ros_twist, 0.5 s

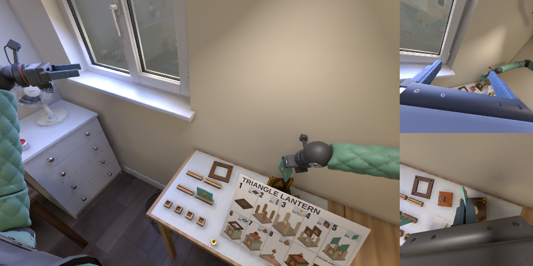R 742 -181 215, 43 18 -88, 39 -92 0, 2. L 585 608 608, 70 -71 -7, -69 -70 19, 110. Base. Camera 142 29 866, 70 23 -67, 31 -95 0

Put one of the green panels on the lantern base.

right_twist: {linear: {x: -0.041, y: -0.117, z: -0.040}, angular: {x: -0.01, y: -0.01, z: -0.29}}
right_gripper: {position: 0.000}
left_twist: {linear: {x: 0.000, y: -0.001, z: 0.001}, angular: {x: 0.00, y: 0.00, z: 0.00}}
left_gripper: {position: 0.110}
cmd_vel: {linear: {x: 0.000, y: 0.000}, angular: {z: 0.002}}
